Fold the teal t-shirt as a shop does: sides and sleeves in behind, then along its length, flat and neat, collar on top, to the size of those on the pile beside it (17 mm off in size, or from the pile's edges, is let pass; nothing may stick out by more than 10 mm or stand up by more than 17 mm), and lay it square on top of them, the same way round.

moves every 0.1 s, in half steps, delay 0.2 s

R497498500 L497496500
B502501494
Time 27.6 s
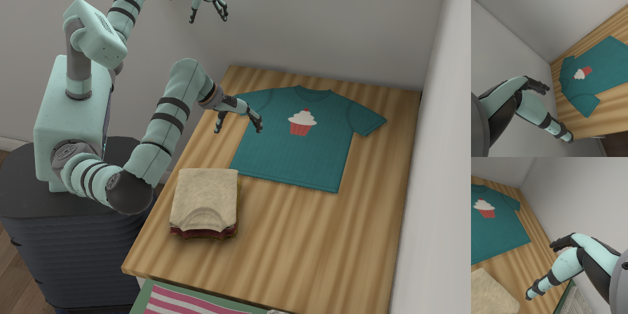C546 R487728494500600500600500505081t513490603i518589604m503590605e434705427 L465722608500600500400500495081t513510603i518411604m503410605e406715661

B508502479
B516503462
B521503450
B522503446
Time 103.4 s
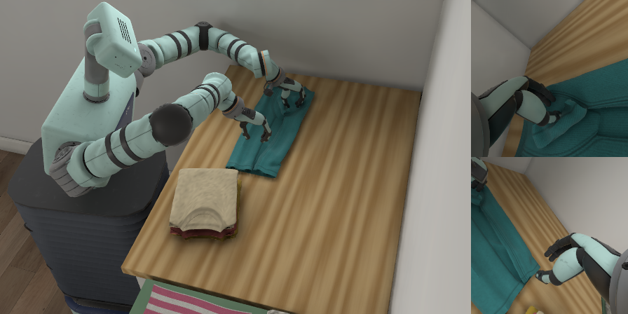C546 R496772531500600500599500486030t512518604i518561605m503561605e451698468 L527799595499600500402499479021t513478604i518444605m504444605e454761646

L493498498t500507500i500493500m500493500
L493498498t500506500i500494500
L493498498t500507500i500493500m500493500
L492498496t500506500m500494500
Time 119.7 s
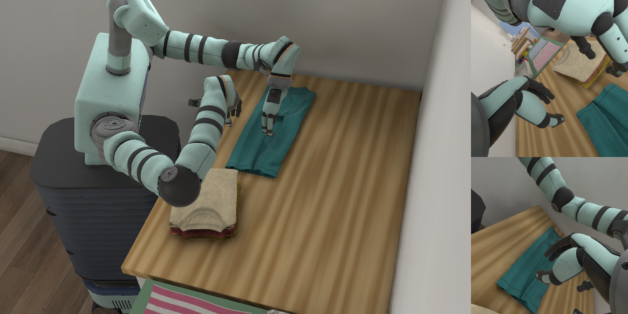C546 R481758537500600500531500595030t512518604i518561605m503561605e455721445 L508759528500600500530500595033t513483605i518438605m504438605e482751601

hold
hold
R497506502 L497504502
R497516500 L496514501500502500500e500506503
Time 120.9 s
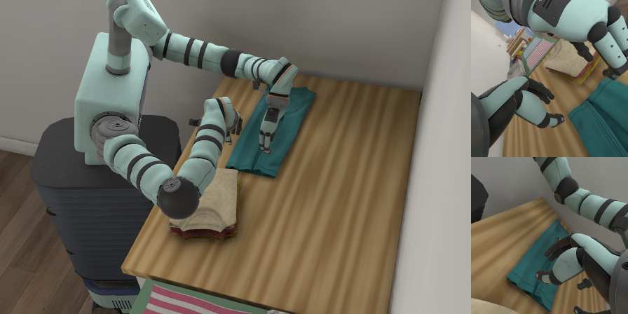C546 R480775534500600500534500594030t512518604i518561605m503561605e454728442 L505775525500600500534500594033t513483605i518438605m504438605e481759602

R498548497 L496546498
R496542498 L494542499
R497534500 L496534501
R498526501 L497526500
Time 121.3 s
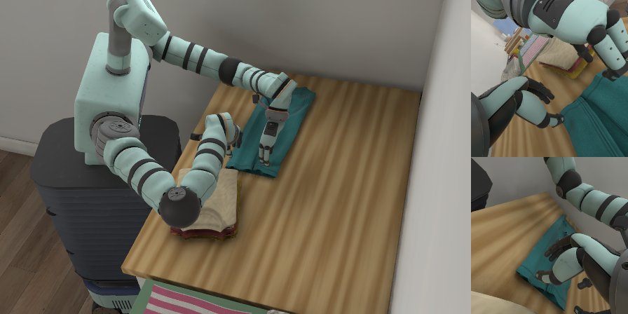C546 R479787533500600500534500594030t512518604i518561605m503561605e453735441 L505787524500600500533500594033t513483605i518438605m504438605e479767602

R498520501 L497518500
R497512500 L497512502
R496504501 L497504502
R497500502
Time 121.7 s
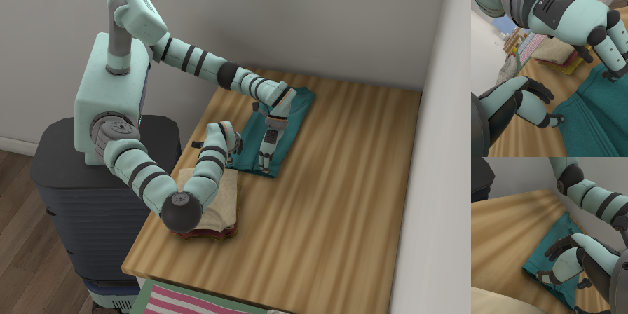C546 R479793533500600500534500594030t512518604i518561605m503561605e454739441 L504793524500600500533500594033t513483605i518438605m504438605e477771602

hold
L498498501498502501500
R498496501
L497496502
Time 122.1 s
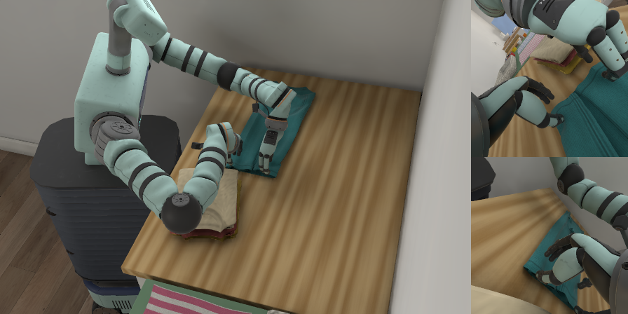C546 R479794533500600500534500594030t512518604i518561605m503561605e454740441 L504793524500600500534500594033t513483605i518438605m504438605e477771602

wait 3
R498498504 L498498504
L499498506
R498496504
hold
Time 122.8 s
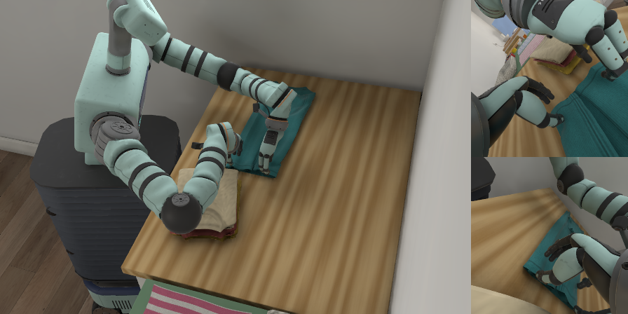C546 R479793533500600500534500594030t512518604i518561605m503561605e454740441 L504794524499600500534500594033t513483605i518438605m504438605e477772602

L497496502
hold
R498502501 L497500502
R497508500 L497506500
R496512498 L497512500500500497500
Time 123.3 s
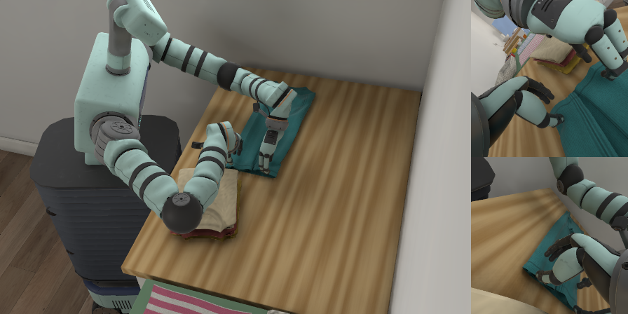C546 R479793533500600500534500594030t512518604i518561605m503561605e454740441 L504794524499600500534500594033t513483605i518438605m504438605e477772603

R497514500 L497514500
R497514500 L497512500
R497512500 L497512500500498500500
R497508500 L497508500
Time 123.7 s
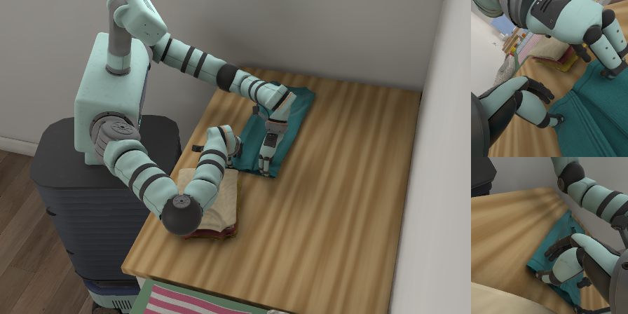C546 R479796533500600500534500594030t512518604i518561605m503561605e454742441 L504796524500600500534500594033t513483605i518438605m504438605e476773603

hold
L497498502
hold
hold
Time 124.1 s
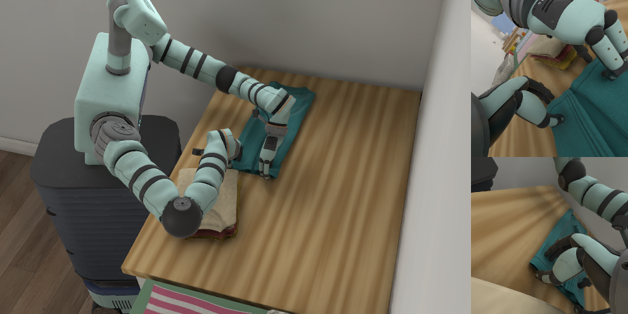C546 R479799532500600500534500594030t512518604i518561605m503561605e453743440 L504799524500600500533500594033t513483605i518438605m504438605e475774602

R498500501 L498498501
L498500501
R497502502 L497502502
Rm500501500 L497502502
L498502501
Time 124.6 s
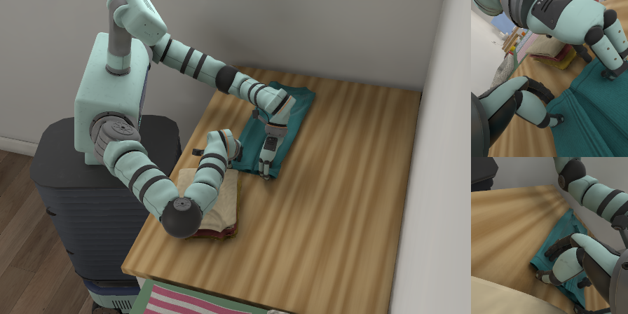C546 R479799532500600500534500594030t512518604i518561605m503561605e453743440 L504799523500600500533500594033t513483605i518438605m504438605e475775602

R498500501 L498502501
R498502501i500501501
L500502503
Rm500501501
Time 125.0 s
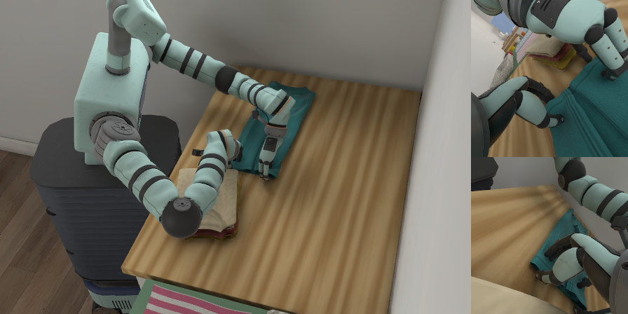C546 R479800532500600500534500594030t512518604i518561605m503561605e453744440 L504800523500600500534500594033t513484605i518438605m504438605e475775602

Lt500499500
Rt500502500i500497499 L500502503t500497500i500502500
R500502503t501508499i500493499m500498500 L501502504t501491499i500506499m500503500
Rt502517496i500488497m500495499 L499502506t500499500i500501500m500501500
R500502503t502525492i499483495m500492498 L499502506t501489498i500506499m500504499
Rt502523491i499483494m500491498 Lt502477493i500514496m500508498
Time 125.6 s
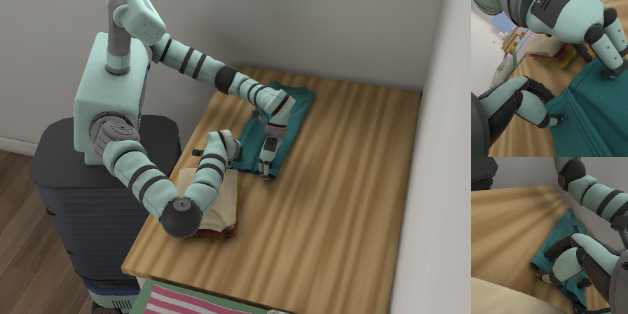C546 R479800532500600500534499594027t513520604i518559605m503560605e453744440 L504800524501600500534499594030t513482604i518440605m504439605e475775602

R500500503t501513495i500489497 L500500503t504467486i499522492m500512496
R498500504t501510496i500490497 L498500504t503472487i499518493m500511497
Rt501507498i500491498 L499498506t502484493i500512496
R498502504i500492498m500497500 L499498506t502486494
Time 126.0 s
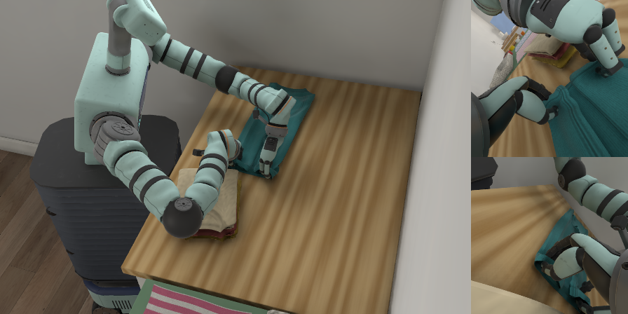C546 R479800533500600500534500594004t514535601i517550603m503553603e454744441 L504800524500600500534499594003t514465600i517451602m504447603e475775603

Rt500505499i500493498 L499500506t502489496i500512497m500503500
R500502503t500507498i500493498m500497500 L499502506t501490496
R501502504t500506498 L499502506t500493497i499509497
Rt501512495i499489496m501495499 L501502507t500493498i499509497m500502500
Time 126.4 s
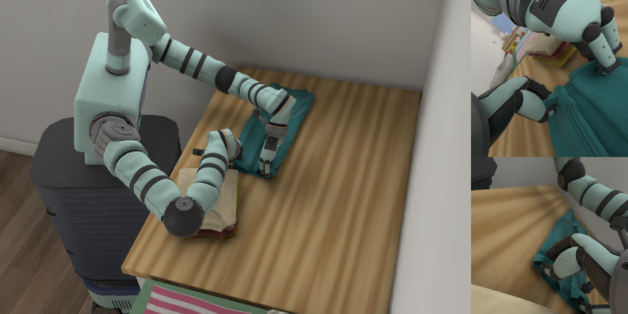C546 R479800533500600500534500594004t514534602i518549604m503551604e454744441 L505801525500600500533500594000t514463601i518451604m503452603e475776604

R499502506 Lt500495499i499508498
Rt502521490i499484493m501493497 L502502506t501489496i499512496m500503499
R501504504t502524488i499482491m500492496 L502504506t501488495m500504499
Rt503526486i499480490m500491496 L501504507t502481491i499517493m501506498
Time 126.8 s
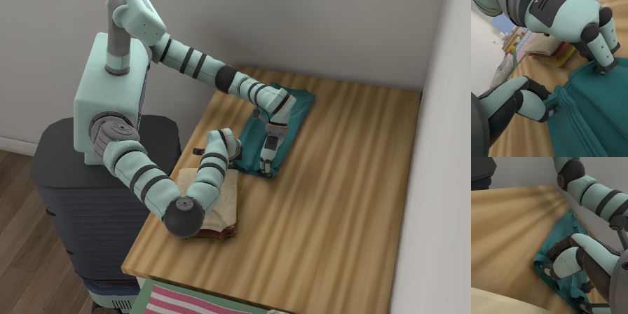C546 R479800534500600500534500594003t514533602i517548604m504550604e455745442 L505800526500600500533500594000t514464602i518451605m503452604e475776604

R500502503 L502502509t502481490i499518492
R501502504t503527485 Lt504476486i500522489m501508496
Ri498479489m500491496 L502504506t504475485i500523489m500508496
Rm500490496 Lt504475485
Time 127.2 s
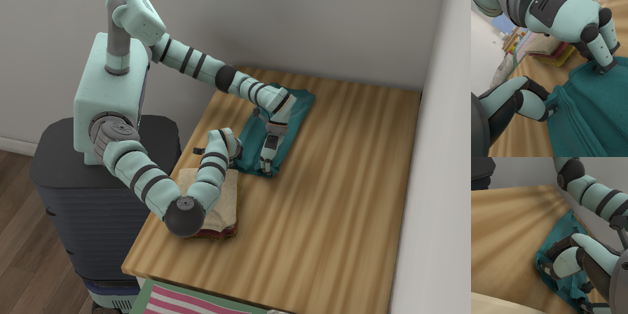C546 R479800534500600500534500594002t514534602i518548605m504549604e455745442 L505800526500600500533500594000t513463602i516451605m504454604e475776605

L499504506t504474485
R500504503i499478489 Li499524488m500506497
Rt503527485
R500502503
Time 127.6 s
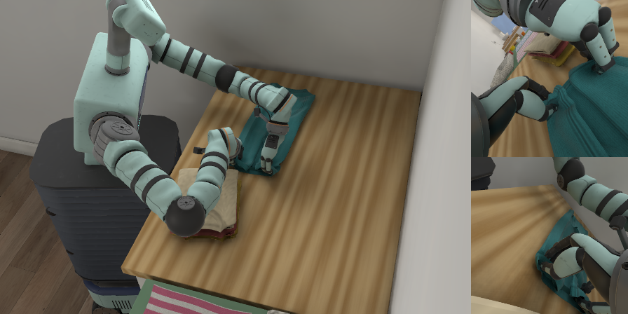C546 R480800534500600500534500594001t514534602i517548605m503548604e455745442 L505800527500600500533500594000t514463602i518451605m504457602e475776605

Lt504474484m501506497
Ri499477489
L500502503i499525488
Rt504528484
Rm502490495
Rt503529484
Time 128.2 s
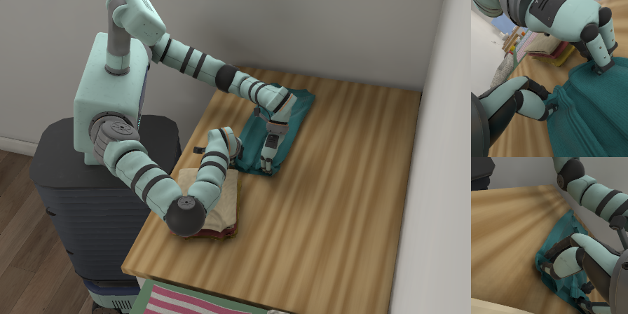C546 R480800535500600500534500594001t514534602i518547605m502548604e456745442 L505800527500600500533500594000t513463602i518451605m504457603e475776605

Lt504473484
hold
Ri498477488
Li498525487m500507497
hold
L500504503
Lm500507496
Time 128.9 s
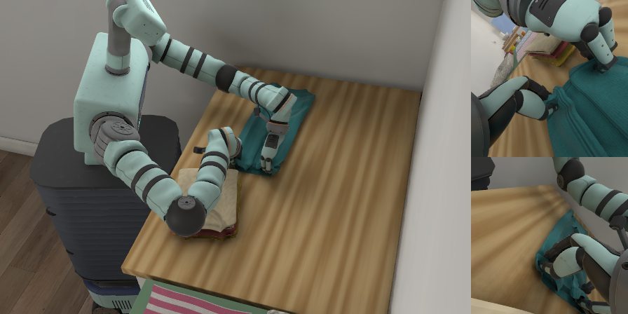C546 R480800535500600500534500594001t514534603i518547605m505548604e456745442 L505800527500600500533500594000t514462602i518451606m504458603e475776605

hold
R500500500 L500502503
R498496501 L500496503
R500490503t503529483m499489495 L498490504
R498484504 L498484504500502500500
R497478505499502498500 L498476504t504473484
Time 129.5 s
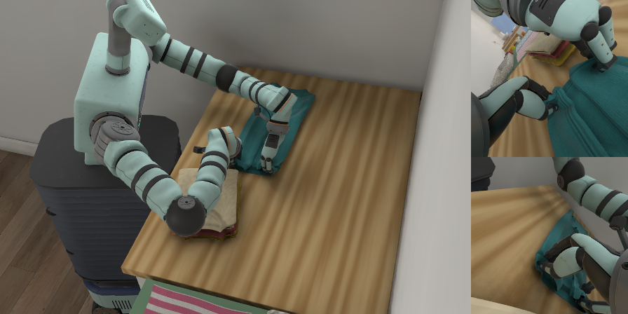C546 R480799535500600500534500594001t514534603i517547605m505548604e456745442 L505800527500600500533500594000t514462602i518451606m504458603e475775605

R497474505t504530483 L499472506
R498474507 L498474507i498526487
R501476507 L499474508
R502476512 L503474510t504473483
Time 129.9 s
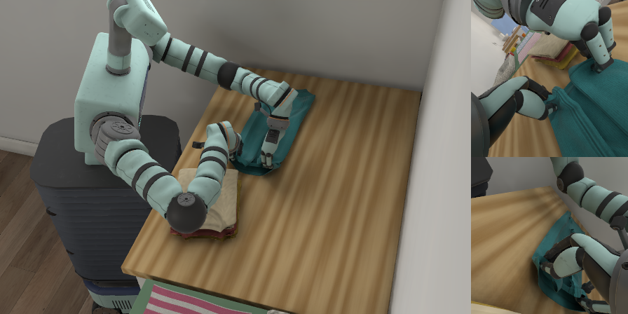C546 R480795535500600500535500594001t514534603i517547605m503547604e456742442 L506795528500600500534500594000t514462602i518451606m504458603e477773605

R503476513 L504476512t504472483m501507496
R503480513 L503478513
R502482516m501489495 L501480514
R501484514 L503482513
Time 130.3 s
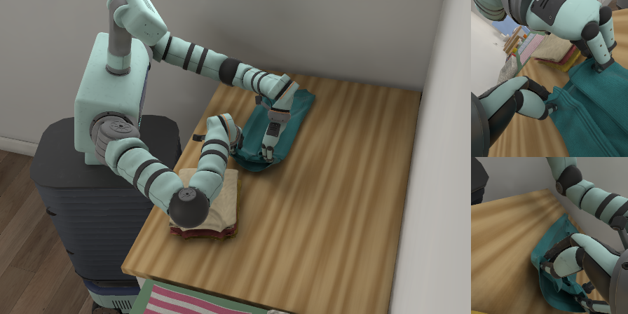C546 R480790537500600500535500594001t514534603i517547605m503547604e458739444 L507790530500600500534500594000t514462602i518451606m505458603e478770607

R502486512i498476487 L502486512
R502490509 L502490509
R501494507 L501492507
R499494506 L499494506
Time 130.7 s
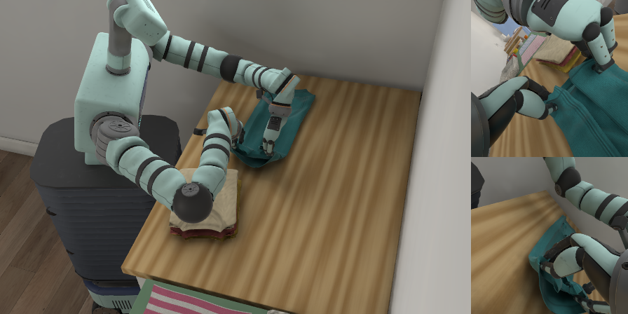C546 R481787540500600500535500594000t514534603i518547605m503547605e460738446 L507787532500600500534500594000t514462602i518451606m506458603e479768609

R498496504
hold
hold
R501492507 L501492507
R504484515 L503484513
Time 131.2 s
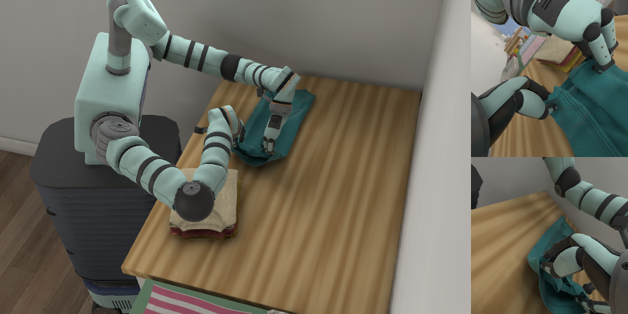C546 R482787540500600500535500594000t514534603i519547605m503547605e461738447 L508787533500600500534500594000t514462602i518451606m506458603e479768609

R507478522500498500500 L505476522
R510472528 L507472528
R512468537 L510468535
R514466540 L513466538
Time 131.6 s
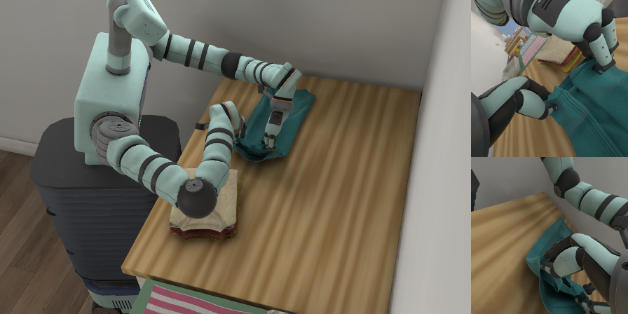C546 R483784543500600500534500594000t514534603i519547605m503547605e463737449 L509784535500600500534500594000t514462602i518451606m506458603e480766611

R517468543500500500500 L515466542
R517470543 L514470543
R517474543 L515474544
R516476546 L517476543
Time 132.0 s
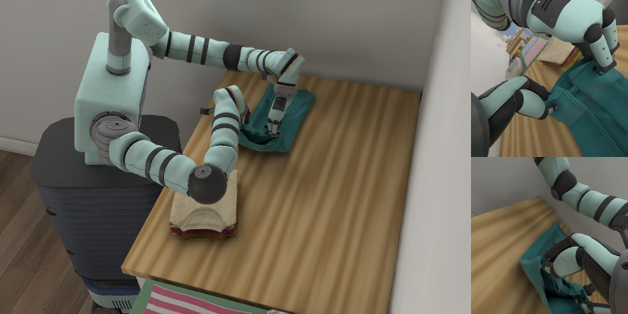C546 R486777551500600500534500594000t514534603i519547605m503547605e469733457 L512777543500600500534500594000t514462602i518451606m506458603e482762616

R517478547 L516476546
R517478547 L517478547
R517480550502502499500 L517480547500502500500
R517482550 L519482549
